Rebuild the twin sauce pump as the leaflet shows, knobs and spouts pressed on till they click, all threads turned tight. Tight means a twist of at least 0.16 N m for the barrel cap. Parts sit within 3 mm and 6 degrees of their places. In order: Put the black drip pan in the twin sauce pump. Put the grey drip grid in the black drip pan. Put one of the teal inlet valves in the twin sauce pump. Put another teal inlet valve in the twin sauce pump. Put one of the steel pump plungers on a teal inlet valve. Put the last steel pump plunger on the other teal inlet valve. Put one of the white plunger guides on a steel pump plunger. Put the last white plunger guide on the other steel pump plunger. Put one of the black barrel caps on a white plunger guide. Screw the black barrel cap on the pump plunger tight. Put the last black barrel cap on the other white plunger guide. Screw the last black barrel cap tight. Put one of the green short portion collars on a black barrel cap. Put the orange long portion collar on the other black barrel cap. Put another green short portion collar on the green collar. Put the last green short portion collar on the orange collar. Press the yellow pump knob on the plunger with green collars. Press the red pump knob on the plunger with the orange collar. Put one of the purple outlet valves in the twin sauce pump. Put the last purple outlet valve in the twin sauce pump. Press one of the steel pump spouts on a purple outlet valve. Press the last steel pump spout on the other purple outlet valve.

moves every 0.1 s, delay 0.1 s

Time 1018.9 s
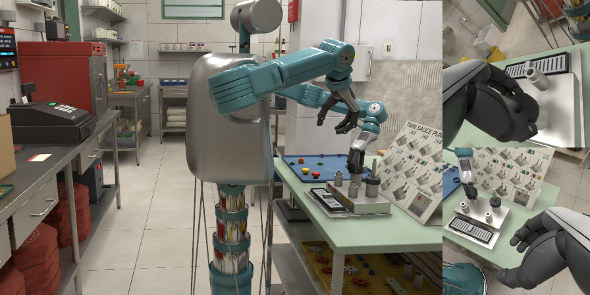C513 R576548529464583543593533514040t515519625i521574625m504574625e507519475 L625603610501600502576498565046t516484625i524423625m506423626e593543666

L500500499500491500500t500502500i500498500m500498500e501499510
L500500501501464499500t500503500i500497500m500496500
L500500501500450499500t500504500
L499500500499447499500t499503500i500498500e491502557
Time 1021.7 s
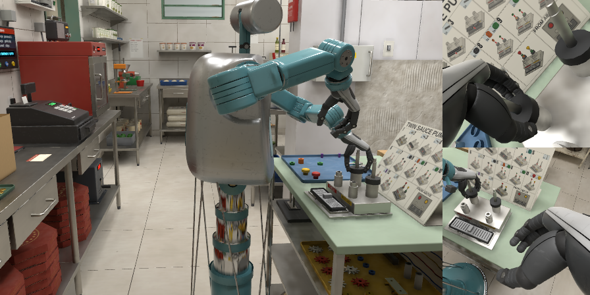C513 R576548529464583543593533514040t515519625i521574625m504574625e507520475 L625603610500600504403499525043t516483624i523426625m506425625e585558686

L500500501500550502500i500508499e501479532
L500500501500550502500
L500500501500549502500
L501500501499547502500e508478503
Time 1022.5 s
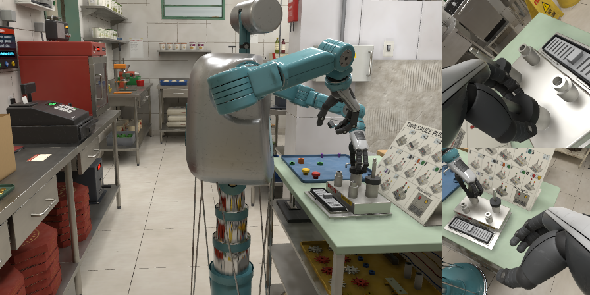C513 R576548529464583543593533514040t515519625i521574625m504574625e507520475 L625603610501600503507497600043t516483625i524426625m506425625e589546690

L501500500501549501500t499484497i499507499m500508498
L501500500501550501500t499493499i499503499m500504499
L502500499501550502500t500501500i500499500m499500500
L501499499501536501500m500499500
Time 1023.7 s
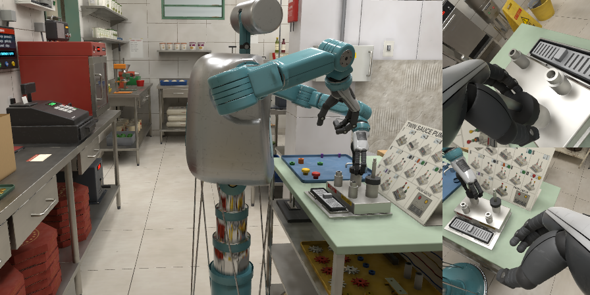C513 R576548529464583543593533514040t515519625i521574625m504574625e507520475 L625603610501600504485496599055t515488625i524418625m506418625e589545692

L499499499499454499500e481532512
L500500499499452498500t500497500i500502500m500502500e480540500
L501500500499449498500t500495500i500505500m500505500
L501499500499449498500i500505500
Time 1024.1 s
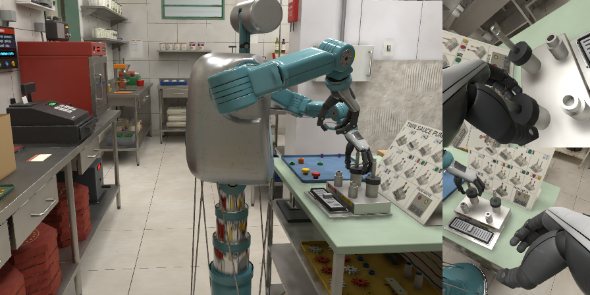C513 R576548529464583543593533514040t515519625i521574625m504574625e507519475 L625603610500600503430498572051t515486625i524420625m506420625e581559694

L501499500500466498500t500495500i500505500m500505500
Lt500501500i500505500m500505500
L500501500501509501500i500505500m500505500
L500501500501525501500t501497500i500501500m500501500
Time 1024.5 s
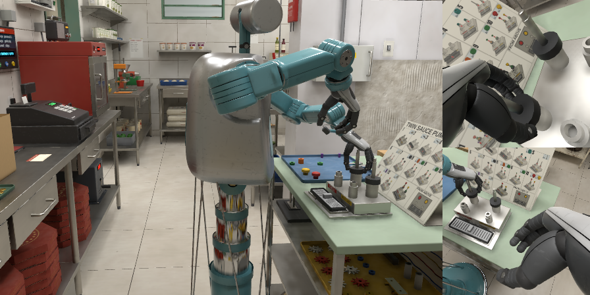C513 R576548529464583543593533514040t515519625i521574625m504574625e507519475 L625603610501600503415499553046t515486625i524425626m506425625e581561691

L499501501500529501500t501488498i499503499m500502499
L499500500500526501500t501482497i499506499m500505498
L500500500500524501500t500482497i499508499m500507498
L500500500500524501500t500483497i499510499m500509498
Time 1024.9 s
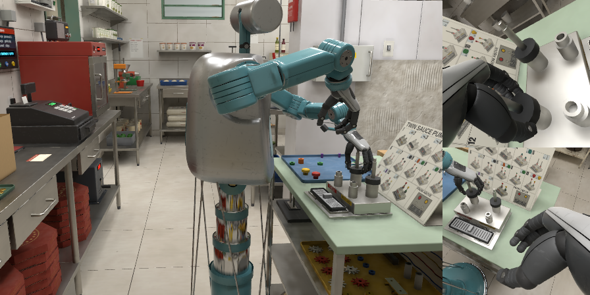C513 R576548529464583543593533514040t515519625i521574625m504574625e507519475 L625603610501600503442498582043t516483624i524425625m506425625e582557695

L500500500500524501500
L500500500500524501500
L499500500500524501500t499482497
L499500500500524501500
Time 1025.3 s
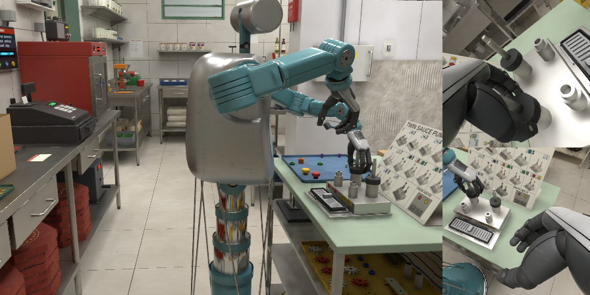C513 R576548529464583543593533514040t515519625i521574625m504574625e507519475 L626603610500600502474498596042t518483625i523425626m506426625e584554694

L499500499500519500500t497482496
L499500499500513500500
L499500500501509500500t495482496
L499500500501508500500
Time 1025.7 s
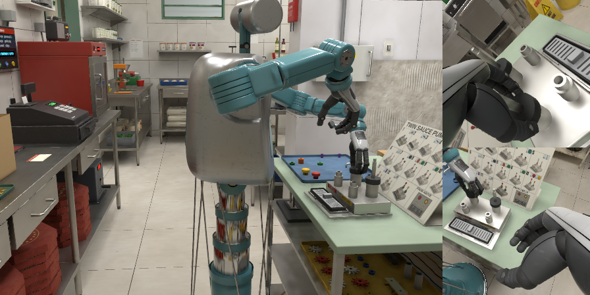C513 R576548529464583543593533514040t515519625i521574625m504574625e507519475 L626603610501600502494498600042t518483624i523425626m505426625e586553691

L499500500501509500500t494483496
L500500500500497500500
Lt493483496i500509498
hold
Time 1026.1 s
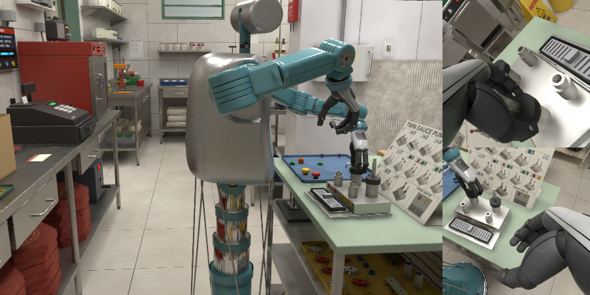C513 R576548529464583543593533514040t515519625i521574625m504574625e507519475 L625603610501600502494498600042t517483624i524425626m505426625e585553691

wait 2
Lt497491499i500504499m501504499
Lt500499500i500500501m499500500
Lt500501500i500499500m500499500
Lt500501500i500499500m500498500
Lt499502500i500498500m500498500
Lt499503500i500497500m500497500
Lt499505500i500495500m500494500
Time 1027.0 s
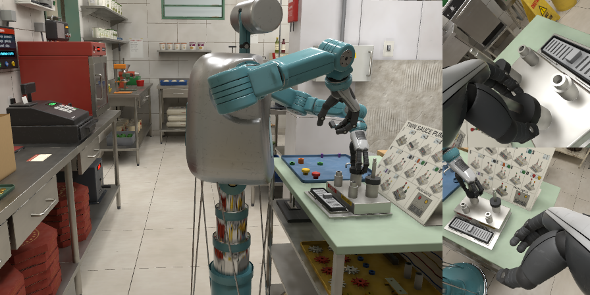C513 R576548529464583543593533514040t515519625i521574625m504574625e507519475 L626603610501600502494498600048t517486624i524423626m505423625e586553691

Lt499503500m501495500
Lt499501500
hold
hold
Li499499500
